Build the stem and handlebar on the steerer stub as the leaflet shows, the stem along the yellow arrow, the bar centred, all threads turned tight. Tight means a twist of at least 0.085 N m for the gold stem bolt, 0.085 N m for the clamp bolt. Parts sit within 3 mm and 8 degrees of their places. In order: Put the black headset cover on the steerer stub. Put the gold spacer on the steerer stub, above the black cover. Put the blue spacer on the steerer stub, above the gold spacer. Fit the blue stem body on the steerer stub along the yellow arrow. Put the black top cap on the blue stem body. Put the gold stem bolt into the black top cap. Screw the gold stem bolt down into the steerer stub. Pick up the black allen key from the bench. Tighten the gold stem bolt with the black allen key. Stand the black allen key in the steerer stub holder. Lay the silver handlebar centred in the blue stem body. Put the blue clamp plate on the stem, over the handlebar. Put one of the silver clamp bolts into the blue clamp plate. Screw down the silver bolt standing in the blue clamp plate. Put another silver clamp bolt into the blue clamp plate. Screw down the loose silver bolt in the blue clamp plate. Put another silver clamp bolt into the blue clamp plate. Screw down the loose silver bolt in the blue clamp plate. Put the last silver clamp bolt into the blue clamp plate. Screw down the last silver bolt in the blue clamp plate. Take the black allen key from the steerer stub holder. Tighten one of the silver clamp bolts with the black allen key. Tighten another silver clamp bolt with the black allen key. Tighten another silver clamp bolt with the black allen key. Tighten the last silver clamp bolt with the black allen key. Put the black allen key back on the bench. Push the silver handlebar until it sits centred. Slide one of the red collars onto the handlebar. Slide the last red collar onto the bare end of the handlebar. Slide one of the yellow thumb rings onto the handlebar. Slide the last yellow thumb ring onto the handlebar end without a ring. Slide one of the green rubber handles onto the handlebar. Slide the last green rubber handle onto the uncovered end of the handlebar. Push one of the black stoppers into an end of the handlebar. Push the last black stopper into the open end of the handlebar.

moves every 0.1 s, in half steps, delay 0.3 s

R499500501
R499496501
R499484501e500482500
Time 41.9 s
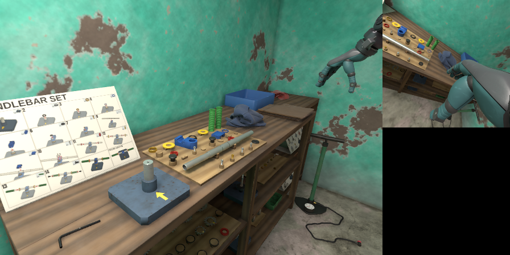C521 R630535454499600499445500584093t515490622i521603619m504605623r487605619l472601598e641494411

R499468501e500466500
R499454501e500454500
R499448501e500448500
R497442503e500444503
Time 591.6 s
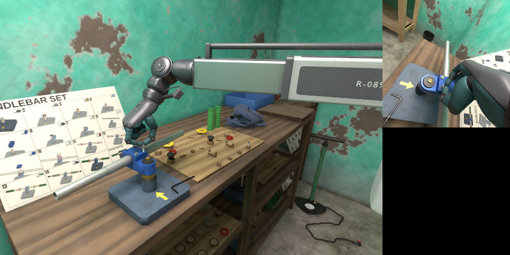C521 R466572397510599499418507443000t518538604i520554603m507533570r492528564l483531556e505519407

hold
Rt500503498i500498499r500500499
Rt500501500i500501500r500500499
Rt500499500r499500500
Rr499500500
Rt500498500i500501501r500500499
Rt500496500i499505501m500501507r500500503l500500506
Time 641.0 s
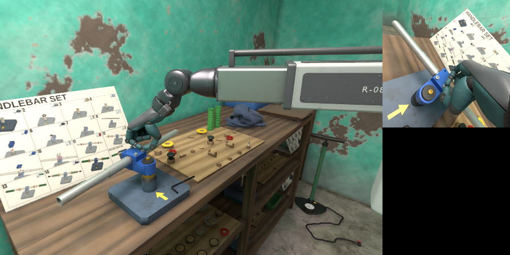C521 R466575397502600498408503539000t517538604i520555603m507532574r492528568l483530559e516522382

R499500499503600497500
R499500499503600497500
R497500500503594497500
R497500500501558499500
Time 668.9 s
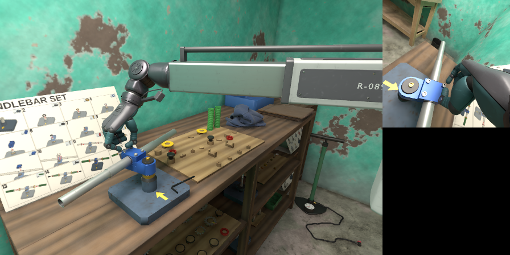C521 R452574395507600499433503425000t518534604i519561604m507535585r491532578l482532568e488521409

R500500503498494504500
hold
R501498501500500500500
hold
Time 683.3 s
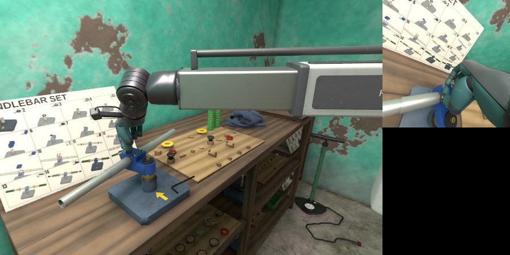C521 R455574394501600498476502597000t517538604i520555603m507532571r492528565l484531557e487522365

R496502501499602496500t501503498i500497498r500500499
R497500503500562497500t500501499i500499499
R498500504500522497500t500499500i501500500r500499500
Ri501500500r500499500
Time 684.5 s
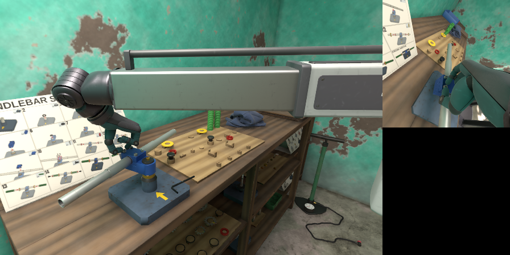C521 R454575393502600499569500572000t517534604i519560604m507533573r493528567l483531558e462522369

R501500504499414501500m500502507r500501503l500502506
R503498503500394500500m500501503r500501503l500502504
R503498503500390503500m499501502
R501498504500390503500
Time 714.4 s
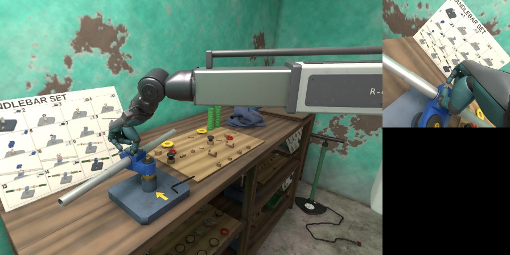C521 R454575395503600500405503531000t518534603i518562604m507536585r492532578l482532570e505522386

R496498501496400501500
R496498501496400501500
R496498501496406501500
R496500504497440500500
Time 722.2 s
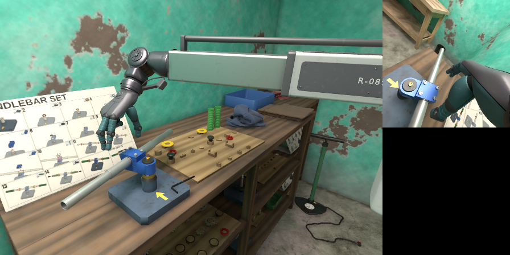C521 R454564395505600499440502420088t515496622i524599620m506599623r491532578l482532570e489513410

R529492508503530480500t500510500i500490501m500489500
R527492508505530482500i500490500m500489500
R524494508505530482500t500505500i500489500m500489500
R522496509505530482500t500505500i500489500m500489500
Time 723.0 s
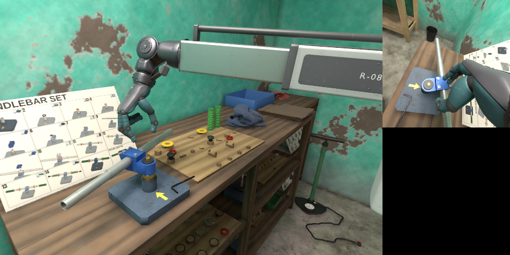C521 R467561398533594495415528454041t515517622i524573623m506572623r491532578l482532570e496507407

R520500506506530483500t500509500
R520500506507532488500t500502499m500498499
R520500506509532489500t500506498i500495499m500496498r500499497l501500499
R521502508509532489500t499502500i500499500m501500500r500500499l501500501
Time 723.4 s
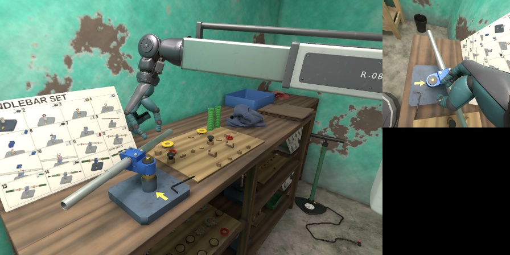C521 R472560399544589489412541477024t515525622i524565623m506564623r491532578l482532570e498505405

R521504508510532490500t500503501m500501501
R521506508510534490500t500498501m500502501
R521510508509534492500t500504499i500498500m500498500r500499499l501500500
R522514509509532492500t500502500i500501500m500501500r500499500l500500501
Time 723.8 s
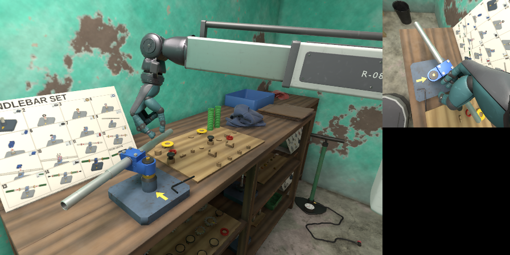C521 R477561400549586483413550502016t515530621i524562623m507562622r491531578l482532570e501505402

R525522509510532490500i500501500m500501500
R528534509512534492500m500501500
R532552508511534495500r500500499
R536576510510532496500
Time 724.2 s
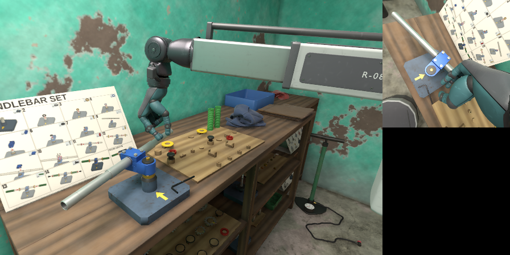C521 R481563401549584477421554528015t515532622i524562623m506563623r491531579l482532570e504508399

R541592511511530495500
R541596511513530496500
R537584507510526499500
R530564500507516499500
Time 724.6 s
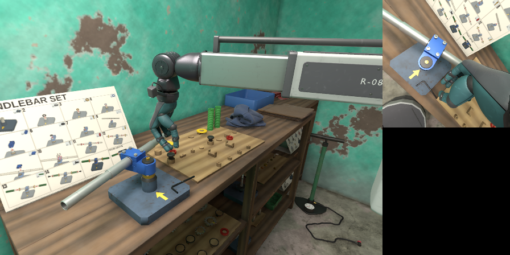C521 R489577402547584471434555551016t515532622i524563623m506563623r491531579l482532571e511521397

R520538498
R510516499
hold
hold
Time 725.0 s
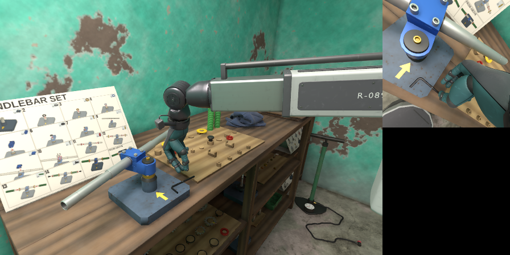C521 R496594403544585469444552564016t515532622i524563623m506563623r491531579l482532571e516533394

hold
hold
R504508499500502500500
R510518493501502501500
R513522493
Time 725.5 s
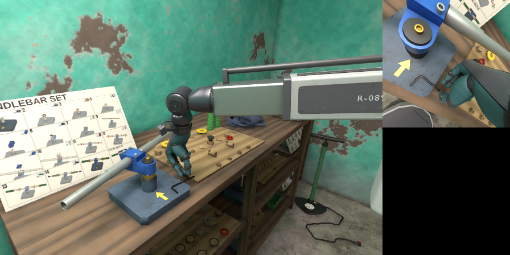C521 R497595402544585470444552564016t515532622i524563623m506563623r491531579l482532571e516533394

R513520493
R507512496
hold
hold
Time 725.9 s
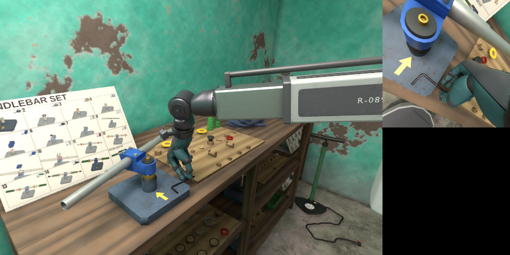C521 R499599401543585470444551565016t515532622i524563623m506563623r491531579l482532571e519537392

Rt500502500i500499500m500498500
Rt500505500i500496499m500495500
hold
Rt500504500m500495500
Rt500504500m500495500
Rt500504500i500501501m500495500
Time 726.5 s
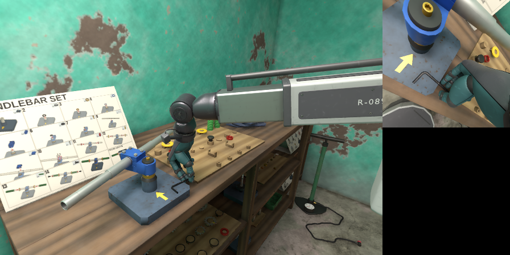C521 R499600400543585470444551565010t515535622i524561622m506560623r491531579l482532571e519537392

Rt500502500m500495500
Rt500499499m500500499
Ri500498499m500501499
Ri500496499
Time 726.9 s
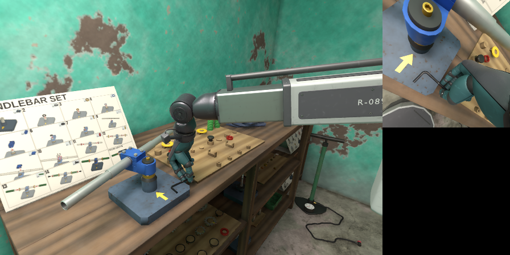C521 R499600400543585470444551565004t515539622i524560622m507555623r491531579l482532571e519537392

Ri500498499
Ri500501500
Rt500499500
Ri500502501
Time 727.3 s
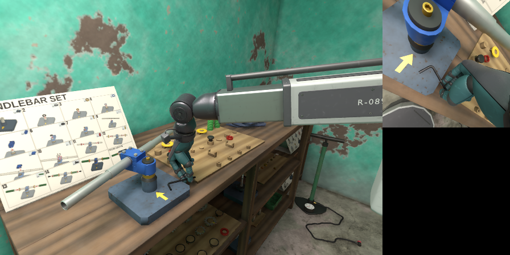C521 R499600400543585470444551565005t515537621i524558622m507556623r491531579l482532571e519537392

hold
hold
Ri500498499
Ri500496499
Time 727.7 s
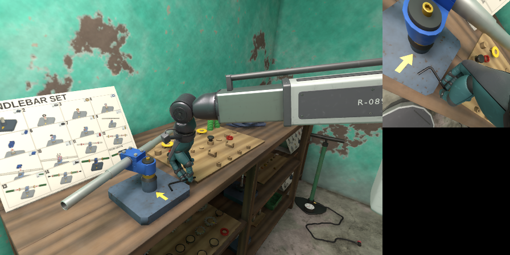C521 R499600400543585470444551565006t515537621i524560622m507556623r491531579l482532571e519537392

Ri500498499
Ri500501500
hold
Ri500502501
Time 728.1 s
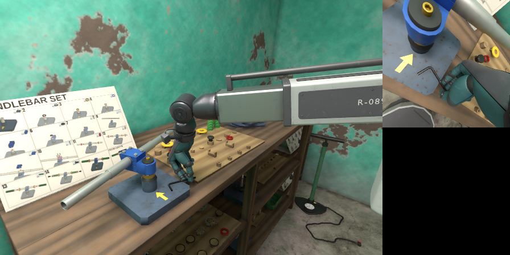C521 R499600400543585470444551565005t515536621i524557622m507556623r491531579l482532571e519537392

hold
hold
Ri500498499
Ri500496499
Ri500498499
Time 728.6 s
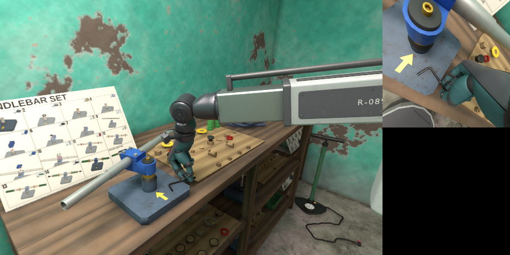C521 R499600400543585470444551565007t515536621i524560622m507556623r491531579l482532571e519537392

Ri500501500
hold
Ri500502501
hold
hold
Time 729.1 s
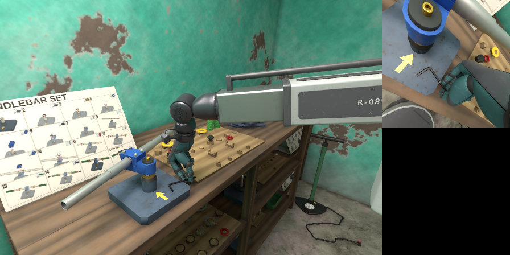C521 R499600400543585470444551565006t515536621i524558621m507556623r491531579l482532571e519537392

Ri500498499
Ri500495499
Ri500498499
Ri500501500
Ri499500500
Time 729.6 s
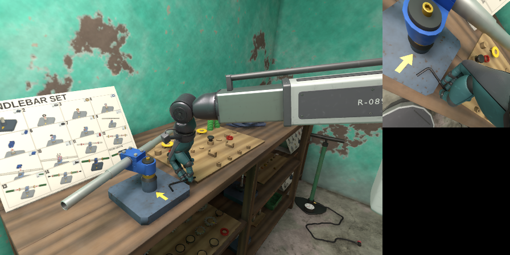C521 R499600400543585470444551565006t515536621i524558622m507556623r491531579l482532571e519537392

Ri500496499
hold
Ri500496499
Rt500503500i499500500m500499500l501501500
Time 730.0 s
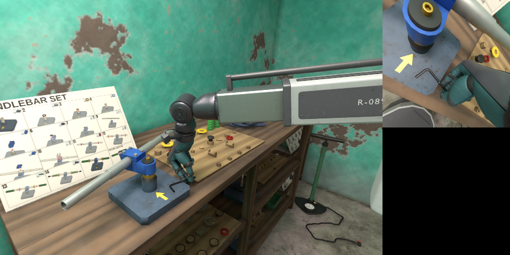C521 R499600400543585470444551565005t515536622i524557622m507556623r491531579l482532571e519537392

Rt500506498i499499500m499497499r500499496l501500497
Rl502499496
Ri500497499m500497499r500499496
Rt501504499m500497499r500499496l501499496
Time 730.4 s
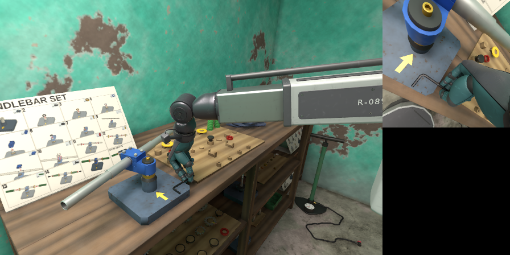C521 R499600400543585470444551565003t515537622i523554621m507556623r491531578l482532570e519537392

Rr500499496l501500497
Rr500499496l501500497
Rt500503499
Rt500499500i500501500m500501500r500500501l500500501
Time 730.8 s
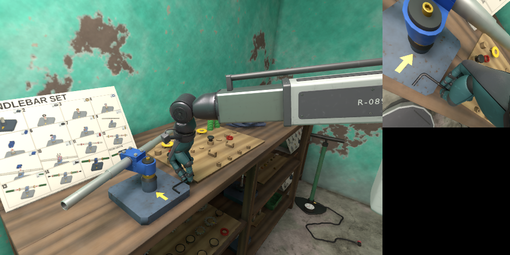C521 R499600400543585470444551565001t515538621i524554621m506554622r491530574l483531565e519537392

Rt500498500m500502500
Rt500497501i500502501m500503501
Rl500500501
Rt500497500i500502500m500502500
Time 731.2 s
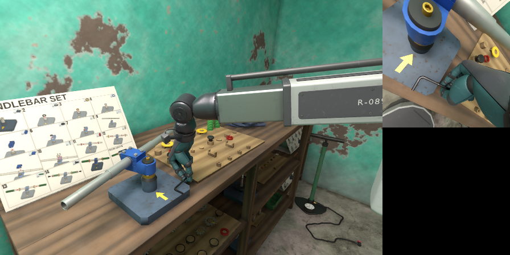C521 R499600400543585470444551565000t515539621i524553620m506553622r491529573l483531563e519537392

Rt500496500i500503501m500504500
Ri500503501
Rt500499500
hold
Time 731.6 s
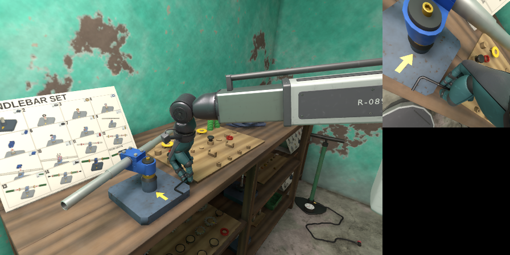C521 R499600400543585470444551565004t515537621i524555621m506556623r491529574l483531564e519537392

hold
hold
hold
hold
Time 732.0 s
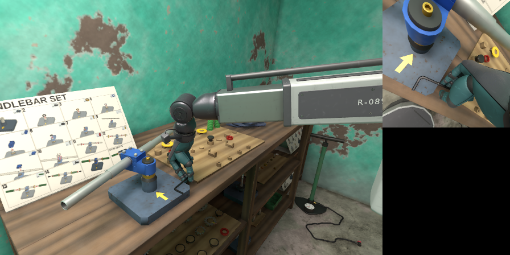C521 R499600400543585470444551565009t515535621i524558622m506559623r491529574l482530564e519537392

R500500503500492500500
R497498503500484500500
R496498504500478500500
R496498504500476500500
R497498503499476501500
R497498503499480501500
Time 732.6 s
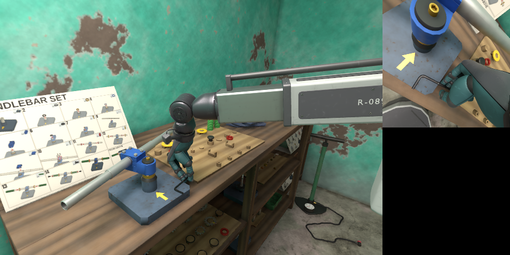C521 R499600401546585475437551559009t515535621i524558622m506559623r491529574l482530564e519537392

R500500503500488500500i500502500m500501500r500501501l500500501
Rt500499500i500503500m500502500r500501502l500501502
Ri500503500r500501503l500501502
Rt500501501i500498500m500499501r500501503l500502506
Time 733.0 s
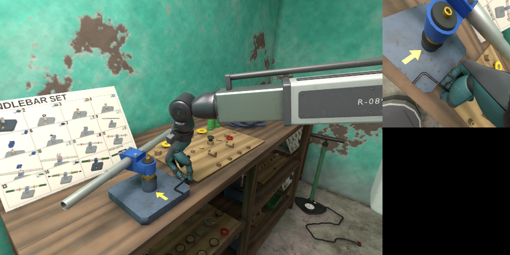C521 R498600401549585481429551549009t515535621i524558622m506560623r491529574l482530565e519537392

Rt500504501i500495499m500496500l500501505
Rm500495500
Rt500505500i500496499m500494500
Rt500505500i500496499m500495500
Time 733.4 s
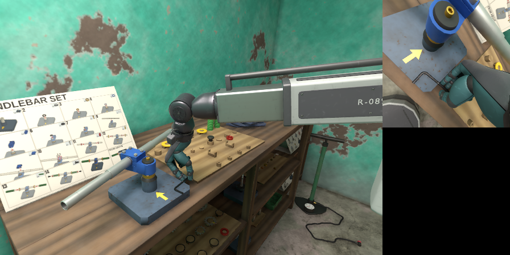C521 R498600401549585482429551549009t515535622i524558622m506559623r491531578l482532569e519537392

Rt500500499i500499500m500495500
Rt500505498i499498500m500499499r500500498l500500499
Rt501508496m500499498r500499496l501500497
Rt501510497i499497499m500498498l501499496
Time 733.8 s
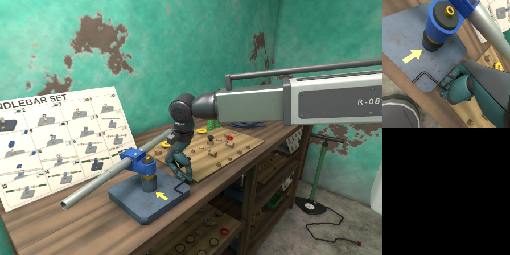C521 R498600401549585482429551549003t515537623i524555621m506555624r491531578l482532570e519537392

Rt500508497r500499496l501499496
Rt500506498m500496498r500499496l501499496
Rr500499496
Rr500499496l501500497
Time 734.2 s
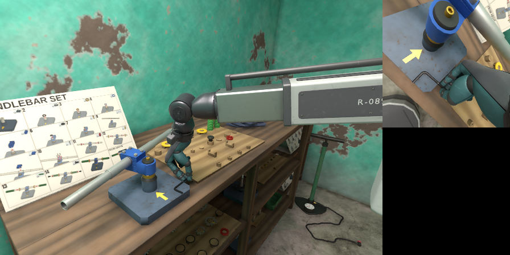C521 R498600401549585481429551549002t515539622i523555621m507556623r492530575l483531566e519537392

R500498503t501508497i500496498m499495498r500499496
R501492504t501511496i499495498r500499496l501500497
R501486504m499494498r500499496l501500497
R503484503r500499496l501500497
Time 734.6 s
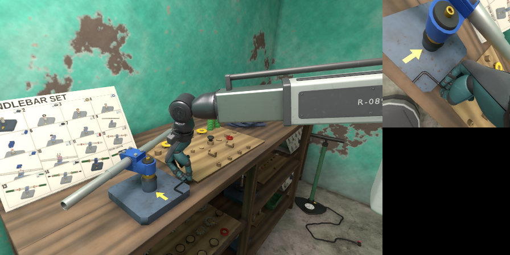C521 R498599401549585482429551549001t515539622i524555621m507555623r492529571l483531562e519537392

R503486503i499494499r500500496
Rl500501498
R500496503
Rr500500497
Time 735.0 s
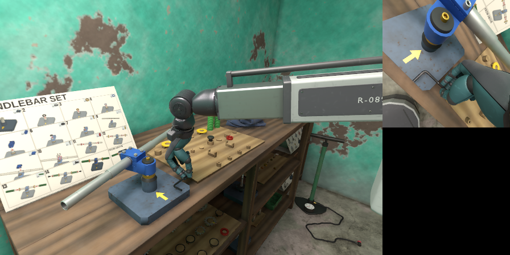C521 R498596401549585482429551549001t515539622i524555621m506554623r492528567l483530558e519534392

hold
R501496501
R499478501504502502500
R497456500508506500500
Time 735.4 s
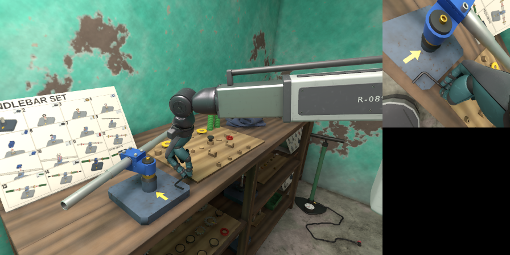C521 R498596402549585482429551549001t515539622i524554621m506554623r492528564l483531557e519534392

R494438500514510500500
R493428501518512502500
R493424498520512501500
R493422498521512499500
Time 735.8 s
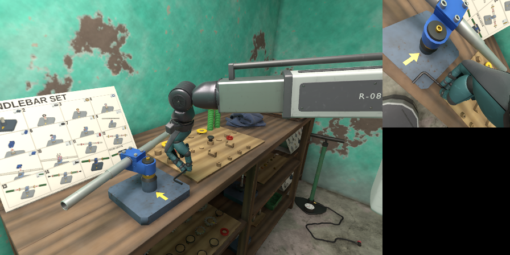C521 R497587401547587485431547555001t515539622i524554621m506554623r492528564l483531557e519527389

R492422500523512501500
R490424498521512502500
R492432500521514502500
R493444498524512505500
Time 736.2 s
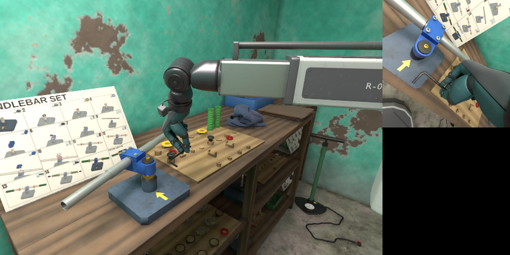C521 R495570401546589495437536568001t515539622i524554621m506554623r492528564l483531557e517514381

R493464498528510509500
R494482497529510514500
R496492498531510515500
R497498500531510515500
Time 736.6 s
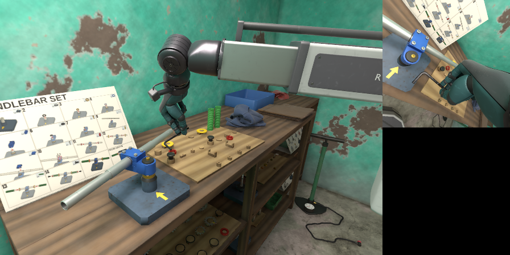C521 R493558401541591508442519579001t515539622i524554621m506554623r492528564l483531557e516507373

R496500498531510515500
R496498498532510517500
R496500496531508518500
R496502496528506518500
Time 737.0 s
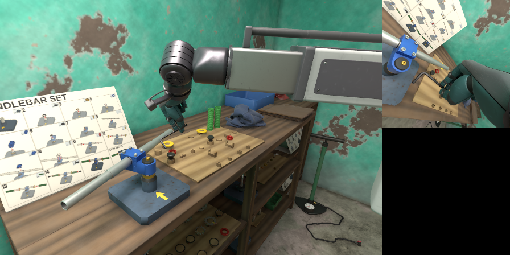C521 R492557401532591526448494585001t515539622i524554621m506554623r492528564l483531557e519512363

R496502498526498519500
R497502500526492522500
R499504499525488523500
R499504499523488525500
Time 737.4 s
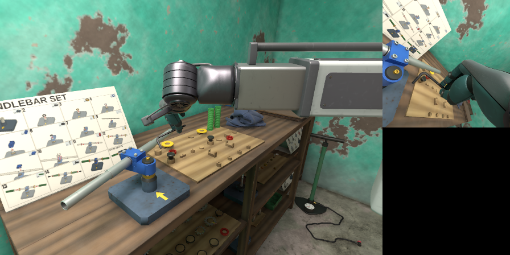C521 R490557400520587545454468582001t515538622i524554621m506554623r492528564l483531557e522519355

R497504500523488525500
R497506500523486525500
R496506498523484525500
R494508500520484525500
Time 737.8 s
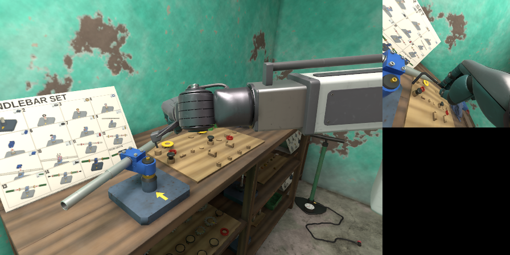C521 R489558400503580560455447572001t515538622i524554621m506554623r492528564l483531557e528526352

R493512501518482525500
R493514501518480525500
R493518501516478523500
R493522501513478523500
